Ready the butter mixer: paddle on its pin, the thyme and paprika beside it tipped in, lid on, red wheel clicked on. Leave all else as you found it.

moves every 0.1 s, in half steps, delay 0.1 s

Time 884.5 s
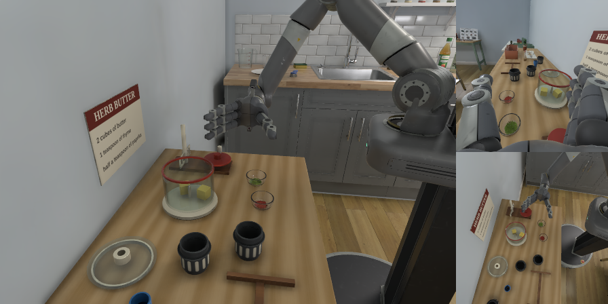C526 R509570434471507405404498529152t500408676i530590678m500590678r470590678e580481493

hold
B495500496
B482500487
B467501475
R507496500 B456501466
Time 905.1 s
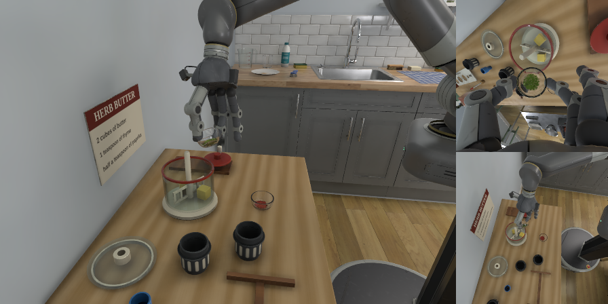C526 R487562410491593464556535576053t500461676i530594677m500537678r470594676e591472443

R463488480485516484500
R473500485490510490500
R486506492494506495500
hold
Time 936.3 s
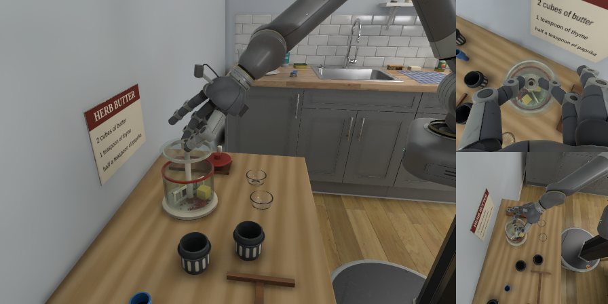C526 R477566407435573480470499595023t500475675i530595677m500521677r470594676e603462441

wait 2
R498502499
R497504500
R497510500
R500518500499500502500
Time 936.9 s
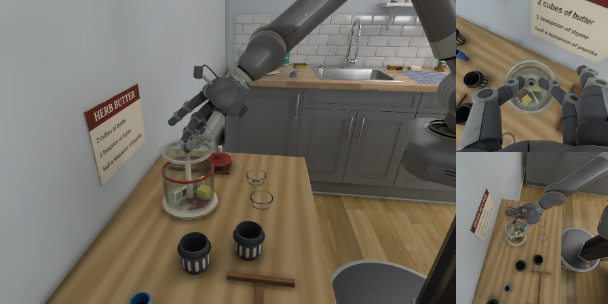C526 R477566407435573480470499596023t500475675i530595677m500521677r470594676e603462441

R501530498
R500538500
R500538500
R502534501
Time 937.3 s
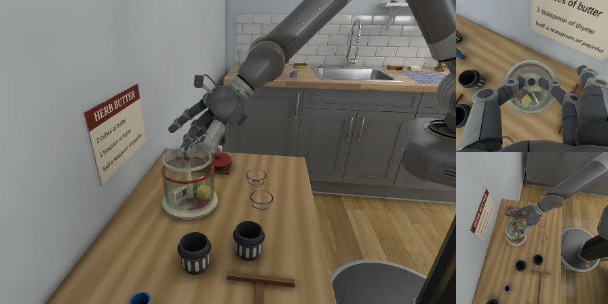C526 R476572407434572480470500595023t500475675i530595677m500521677r470594676e600465441

R502526501
R500520500
R500510500
hold
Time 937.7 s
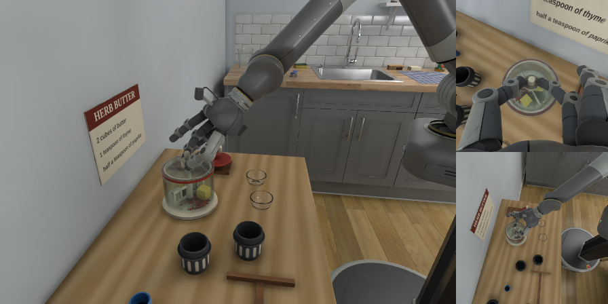C526 R476579407434572480470500596023t500475675i530595677m500521677r470594676e597467440

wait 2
Rt500515495m500478491
R500498500t500505499m500492498
R500496500t500499500m500501500
R500494500t500498500m500502500
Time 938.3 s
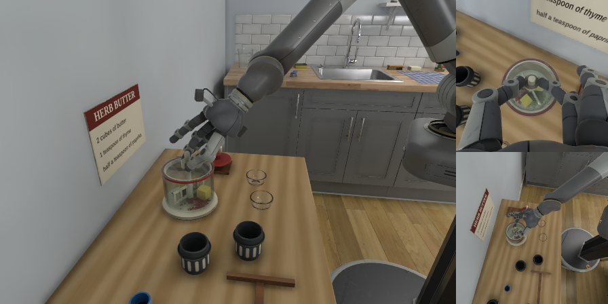C526 R476579407434572480470500596024t500474675i530595677m500522678r470594676e597467440

R500486500t500497500m500503500
R502474501t500496500m500503500
R502456501t500494500i500515492m500507500r500515492
R502446507501498498500t500496500i500517491r500517491
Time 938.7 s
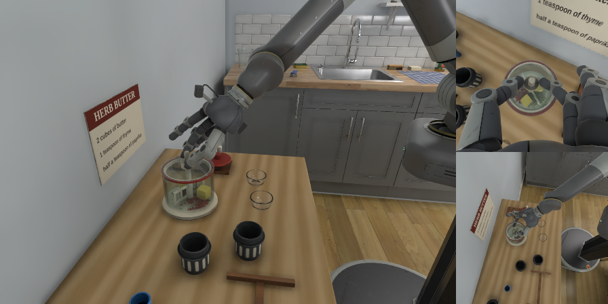C526 R476576407434572480470499595031t500471676i530595677m500525678r470594676e598466440

R509446524501494498500t500497500i500516490r500517490
R516454546501490498500i500513491r500516489
R522474564500486497500i500511491r500513490
R525496573501484496500i500510492r500509492e525510581
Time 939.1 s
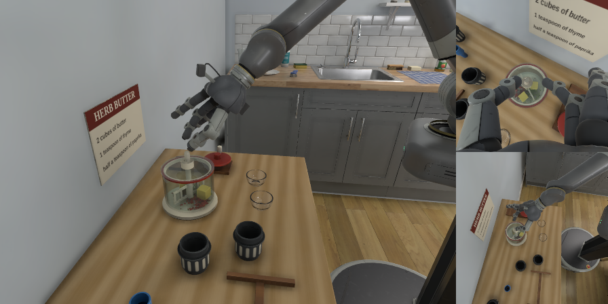C526 R479565412435573478467499594041t500467676i530614666m500531678r470615665e605462447

R528512580501480496500r500505496e522516578
R531524583501476496500e519526591
R532532591498474496500i500503497r500501499e518540603
R532540591498474496500e517550605
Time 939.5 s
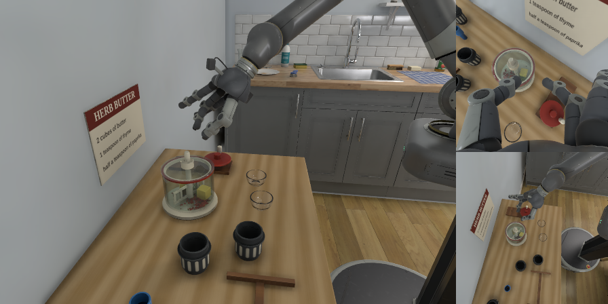C526 R485566428441575470453498588041t500466676i530623659m500531678r470625657e610465465

R529546586500474497500r500501499
R528550583500476497500i500504497r500503497
R527554575498482499500r500505496
R522552558498486499500i500502498
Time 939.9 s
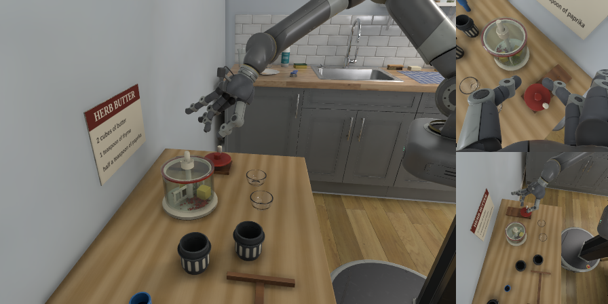C526 R492576447450576460437500578041t500466676i530622659m500531678r470622659e613477486

R515544536501490498500r500502498
R505532516
R502518504500500500500
R500508500
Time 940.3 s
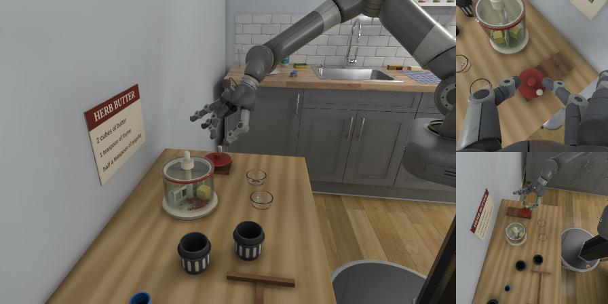C526 R495585456453576456431500573041t500466676i530625657m500531678r470625657e614485494

hold
hold
hold
R498510499
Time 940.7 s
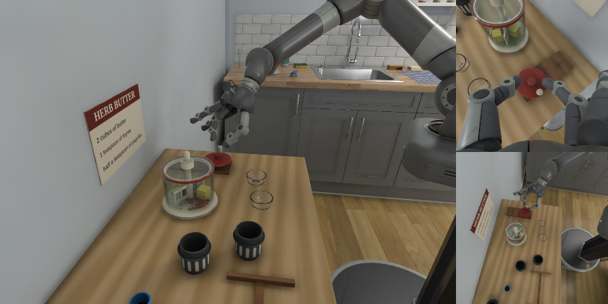C526 R495586456453576456432500573041t500466676i530624657m500531678r470625657e614486495

R497522498
R493538492
R492546491
R492542494
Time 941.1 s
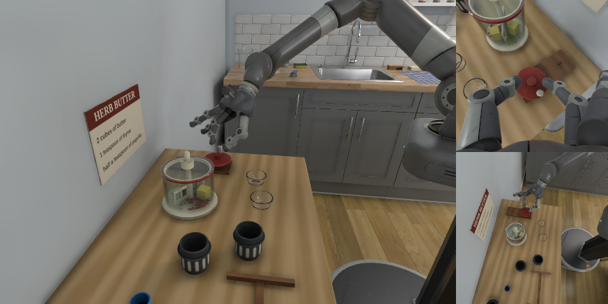C526 R494591456453576456432500573041t500466676i530624657m500531678r470625657e611488496

R495526496
R498512499
R500504500
hold
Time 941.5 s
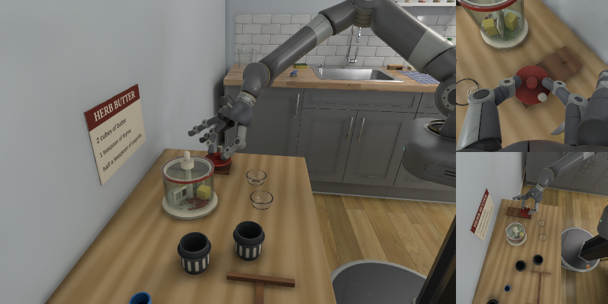C526 R493597455453576455432500573041t500466676i530624657m500531678r470625657e608492496

hold
Rt500505500m500495500
hold
Rt500505500m500495500
Rt500505500m500495500
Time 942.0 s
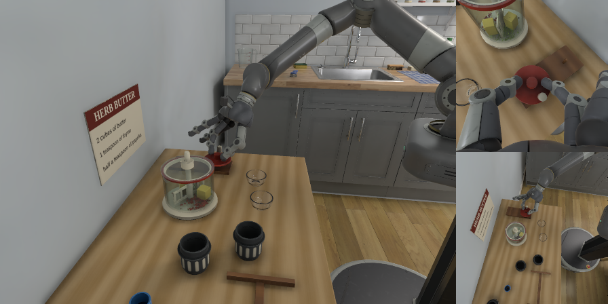C526 R493598455453576456432500573035t500469676i530624657m500528678r470625657e608492496

Rt500505500m500495500
Rt500505500m500495500
Rt500505500m500495500
Rt500505500m500495500
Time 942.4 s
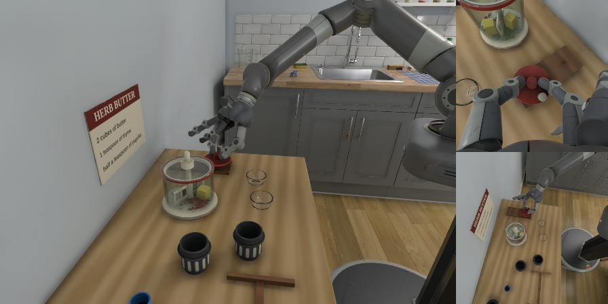C526 R493598455453576456432500573024t500475676i530624657m500522678r470625657e608492496

Rt500505500m500499500
Rt500509497i500497502m500485494r500497502
Rt500518492i500493506m500470486r500493506
Rt500526487i500492506m500458477r500493506
R500494500i500492506r500492506
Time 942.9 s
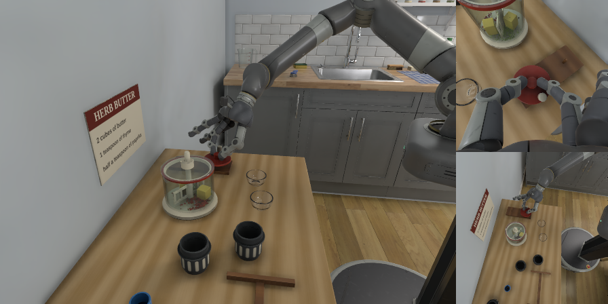C526 R493598455453576456432500573017t500479676i530621660m500519678r470621660e608492496

R500482500t500526487i500492506r500492506
R500466497i500492505r500492506
R498454489500502500500t500526488i500492505r500492505
R491446471500508500500i500492505m500459477r500492505
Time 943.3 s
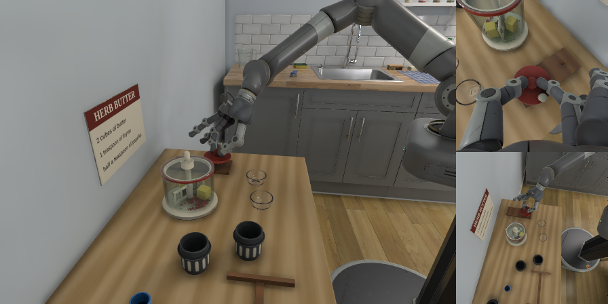C526 R493594454453576456432500573016t500480675i530611667m500519677r470612667e609490495

R484436451500512500500i500492505r500492505
R479432437500516500500i500492505r500492505
R476432428500520500500i500491504
R476434425500524500500
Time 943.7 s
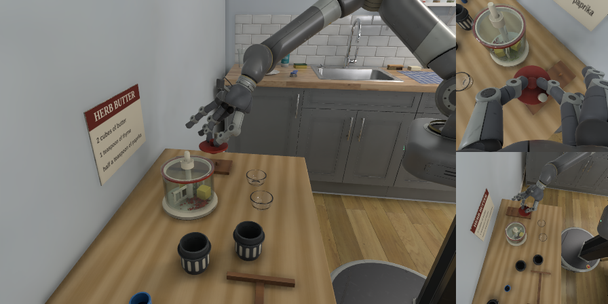C526 R490581445449576460438501579016t500480675i530601673m500519677r470602673e610479485

R475436422500526500500
R475440422500524500500
R474442421502524501500e496458400
R472446420502522501500e497468410
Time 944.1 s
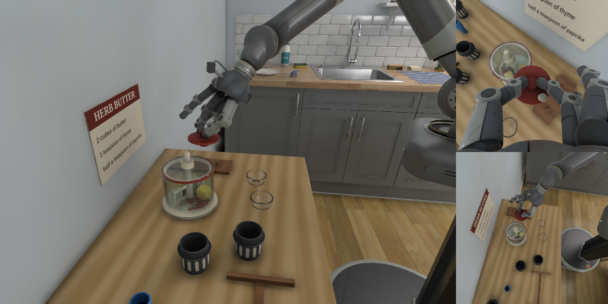C526 R484567428443576470454501589016t500480675i530595676m500519677r470599675e609466464

R472452417500520500500e492480420
R475468427500516500500e489488430
R483490443502512501500e487496443
R489508464e487502463
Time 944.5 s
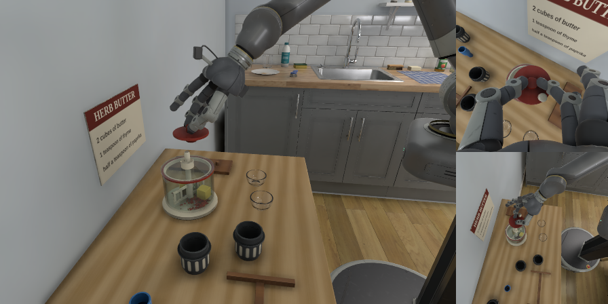C526 R478557411439577479468501595016t500480675i530595676m500519677r470599675e607461446

R495520486e487504483
R498518499
R500510503
hold
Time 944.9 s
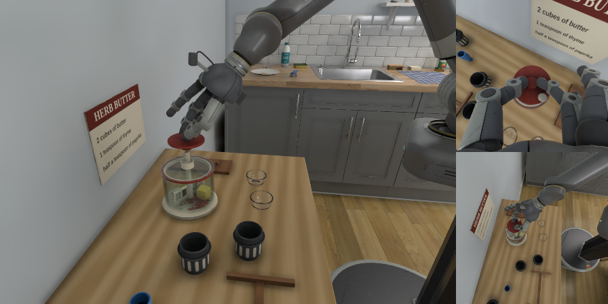C526 R476560407438576481470500595016t500480675i530595676m500519677r470599675e604461441

hold
hold
R500502500500502497500
R498504499501502496500
R500508497501500496500
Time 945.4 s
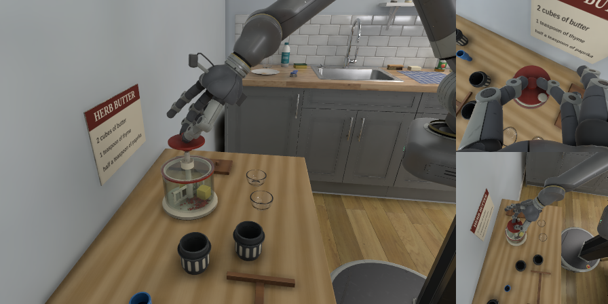C526 R476560407439577481471500596016t500480675i530595676m500519677r470599675e604462441

R500512497
R500514500
R500516500
R500518500
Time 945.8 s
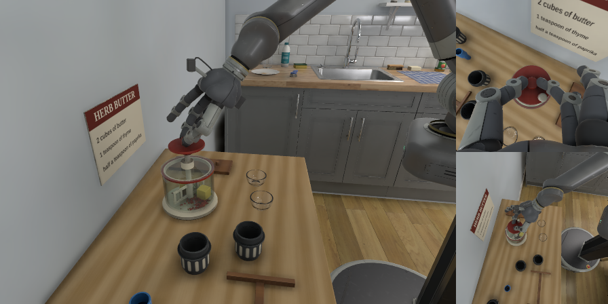C526 R476563406440578481471501596016t500480675i530595676m500519677r470599675e602463441

R502516501
R502510501
hold
hold
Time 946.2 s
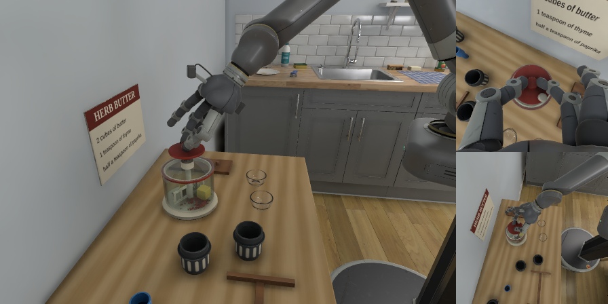C526 R476566406440578481471500596016t500480675i530595676m500519677r470599675e601463440

hold
R500510500
R500516500
R502520501
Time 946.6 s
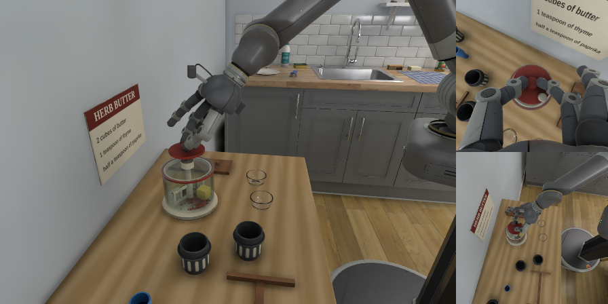C526 R476566406440577481471500596016t500480675i530595676m500519677r470599675e601464440

R502526501
R500530500
R500534500
R500536500
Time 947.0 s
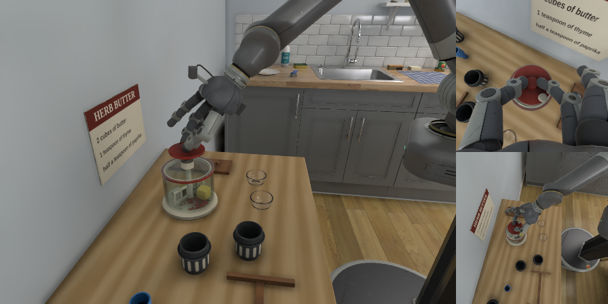C526 R476566406439577481470500596016t500480675i530595676m500519677r470599675e601464440

R502538501
hold
hold
R499526502
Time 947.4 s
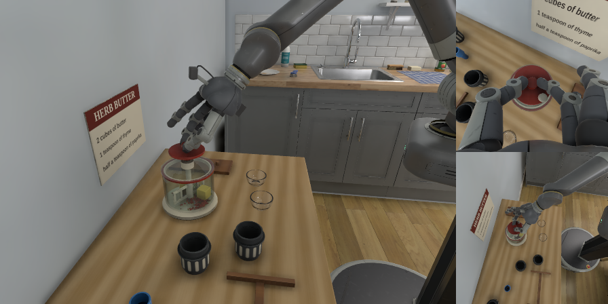C526 R476567406438576481470500595016t500480675i530595676m500519677r470599675e601464440

R500516503
R500508500
R500502500
R500500500
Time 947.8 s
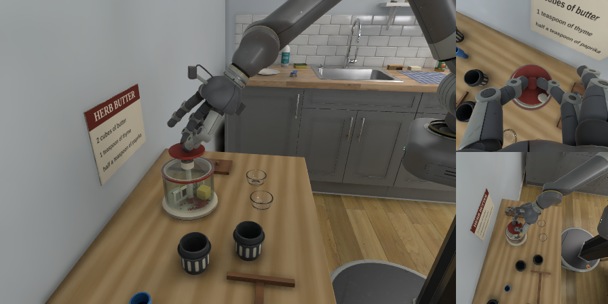C526 R476567406439577481471500596016t500480675i530595676m500519677r470599675e601464440

R500500500
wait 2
R500500500t500513495m500478491
R500498500t500501500m500499500
Rt500499500m500501500
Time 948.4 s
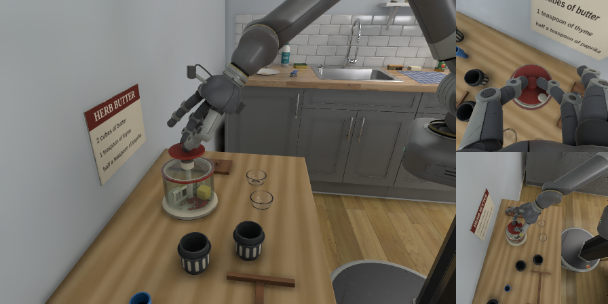C526 R476566406440578481471501596017t500479675i530595676m500519678r470599675e601464440

R500496500t500498500m500502500
R503486500t500497499m500502499
R508474503t500492500i500508496m500507500r500507496
R518458506t500483500i500516492m500516500r500514491
